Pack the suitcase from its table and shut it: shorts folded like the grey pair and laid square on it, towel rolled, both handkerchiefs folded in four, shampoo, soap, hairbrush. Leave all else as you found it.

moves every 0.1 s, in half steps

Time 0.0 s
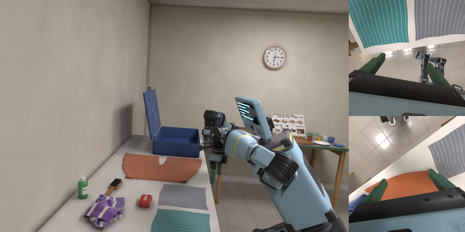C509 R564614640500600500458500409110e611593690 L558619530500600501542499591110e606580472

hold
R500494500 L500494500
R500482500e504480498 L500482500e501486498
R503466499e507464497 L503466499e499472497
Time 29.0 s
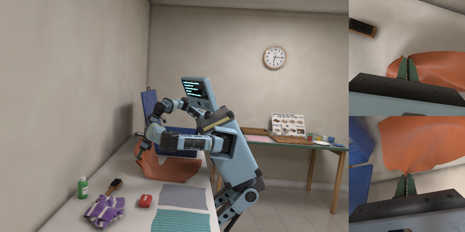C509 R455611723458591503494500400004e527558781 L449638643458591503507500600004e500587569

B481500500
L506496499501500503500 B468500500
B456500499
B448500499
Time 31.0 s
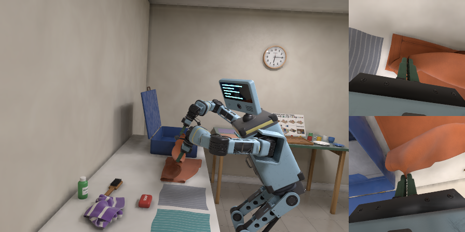C509 R521611719458591503493500400004e593558777 L515638639457590503507500600004e565587565

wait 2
R500500500
R500502500 L500502500
Re500494500 Le502496501
R500502500e500488500 L500502500e502490501
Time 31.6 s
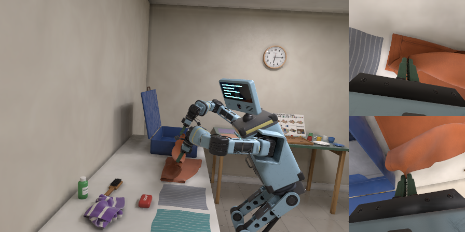C509 R521611719458591503493500400004e593558777 L515638639457590503507500600004e565587565

Re498484499 Le503484502
Re498482499 Le503484502
R500502500e498478499 L500502500e503482502
Re498476499 Le505480503
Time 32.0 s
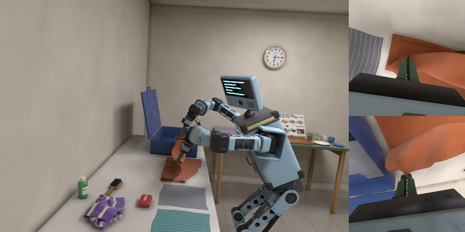C509 R521611719458591503493500400004e593554777 L515638639457590503507500600004e566583565

Re498472496 Le507476504
Re498470496 Le506474506
R502502501e499470494 Le507474507
Re500470493 Le509472508
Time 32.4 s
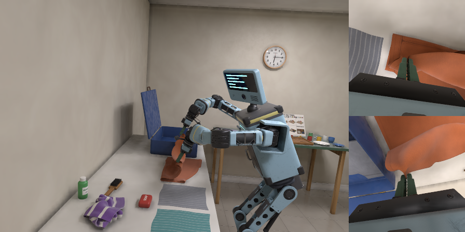C509 R521611719458591503493500400004e593547776 L515638639457590503507500600004e567577566

Re500472493 Le509474508
R500500500e500476493 Le509476508
Re500480493 L501500498e507482507
R502496501e502482494 Le507484504
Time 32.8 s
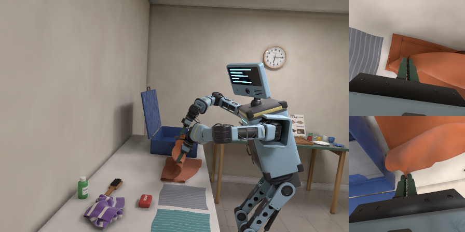C509 R521611719458591503493500400004e593542774 L515638639457590503507500600004e569572568

Re502486497 L501496498
L500496500
hold
hold
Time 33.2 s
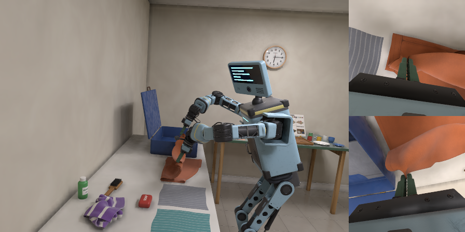C509 R521611719458591503493500400004e593540773 L515639639458591503507500600004e570571569

hold
hold
hold
hold
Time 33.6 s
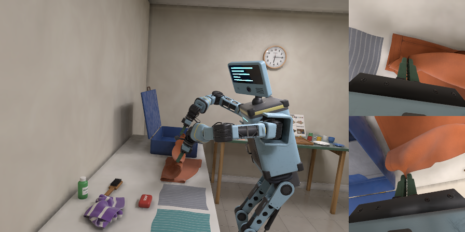C509 R521611719458591503493500400004e593540773 L515638639457590503507500600004e570571569

hold
R506506499 L503502499
R513512499501500503500 L507504500501500503500
R521522497501500506500 L510508499501500506500
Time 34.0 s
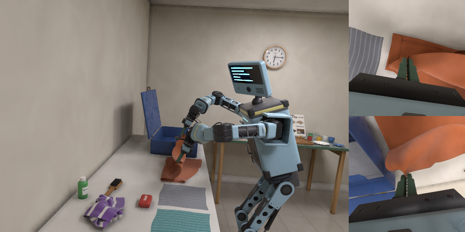C509 R522612719457590503493500400004e593541774 L515639639457590503507500600004e570571568

R526528498500500507500 L513510499500500507500
R528532497500500507500 L513512499500500507500
R530532498501500506500 L513512499500500507500
R530530498501500506500 L513512499500498507500
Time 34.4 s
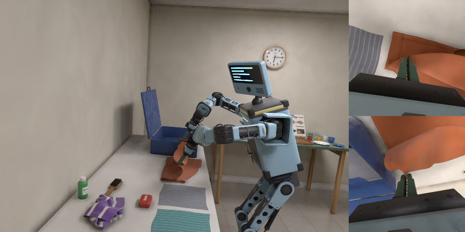C509 R528619719453588504493500400004e594543776 L518641639452588504508500600004e571573567

R528530497500500507500 L513512499
R528530497500500507500 L514512500499500504500
R530532498501500506500 L514514500500500507500
R528532497501500506500 L513514499500500507500
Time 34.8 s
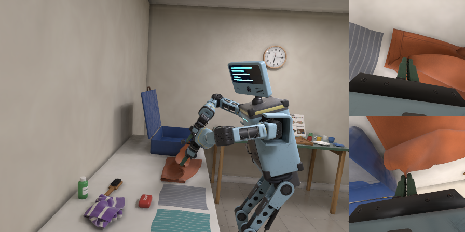C509 R534625718449586504493500400004e595547779 L521644639449586503507500600004e571575566

R528532497500500507500 L513512499500500507500
R528532497500500507500 L513512499500500507500
R530532498501500506500 L514512497501500506500
R530532498501500506500 L514512497501500506500
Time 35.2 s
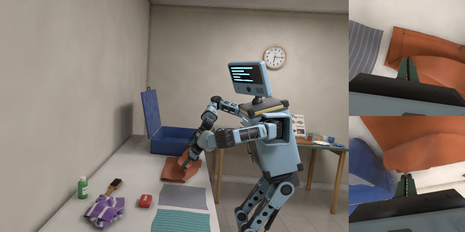C509 R541633718444583504493500400004e594552780 L524647639444583504507500600004e572578565

R528532497501500506500e503544514 L513512499500500507500
R528532497500500507500 L513514499500500507500
R529532500500500507500 L513512502500500507500
R530532498501500506500 L516514498501498506500
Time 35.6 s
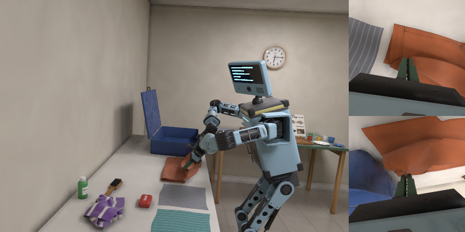C509 R547640718440580504493500400004e594561782 L527650639440580504507500600004e573581564

R528530497500500507500 L514512497501500506500
R528532497500500507500 L513512499500500507500
R530532498501500506500 L513514499500500507500e501508503
R528532497501498506500 L514514500500500507500
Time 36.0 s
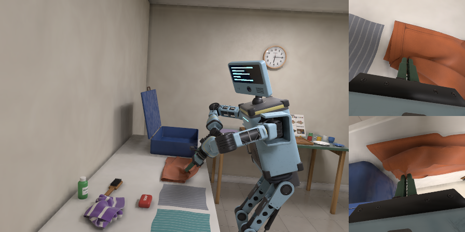C509 R553647717436577505493500400004e594568781 L530653638436577505507500600004e574583564

R528532497500500507500 L513510499
R523526498e491516489 L512510501499500504500
R516516498501500503500e485496483 L507508500
R508508498e489494488
